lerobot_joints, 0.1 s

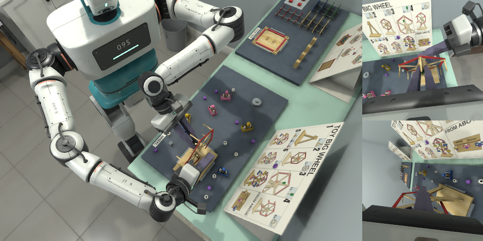R joints 86 16 -99 43 -24 74 -2, 570 28 187, -21 84 -50, 12 -48 -87, 0. L joints 104 9 -95 102 -110 94 107, 504 9 225, 56 15 -82, 25 -97 0, 12. Torso joints 363. Base. Camera 744 -178 972, -39 24 -89, 60 80 -5
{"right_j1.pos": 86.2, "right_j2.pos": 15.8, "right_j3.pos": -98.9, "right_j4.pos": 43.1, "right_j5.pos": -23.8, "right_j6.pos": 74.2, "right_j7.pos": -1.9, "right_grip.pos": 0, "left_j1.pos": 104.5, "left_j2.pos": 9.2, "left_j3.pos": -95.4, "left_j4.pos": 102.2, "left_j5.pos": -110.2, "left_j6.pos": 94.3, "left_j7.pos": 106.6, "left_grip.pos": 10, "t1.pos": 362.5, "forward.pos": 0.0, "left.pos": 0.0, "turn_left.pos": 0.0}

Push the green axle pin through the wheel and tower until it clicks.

{"right_j1.pos": 86.0, "right_j2.pos": 15.5, "right_j3.pos": -98.8, "right_j4.pos": 42.2, "right_j5.pos": -23.7, "right_j6.pos": 74.7, "right_j7.pos": -2.1, "right_grip.pos": 0, "left_j1.pos": 103.7, "left_j2.pos": 9.0, "left_j3.pos": -96.1, "left_j4.pos": 102.0, "left_j5.pos": -111.1, "left_j6.pos": 93.8, "left_j7.pos": 106.9, "left_grip.pos": 0, "t1.pos": 362.4, "forward.pos": -0.1, "left.pos": 0.0, "turn_left.pos": 0.0}
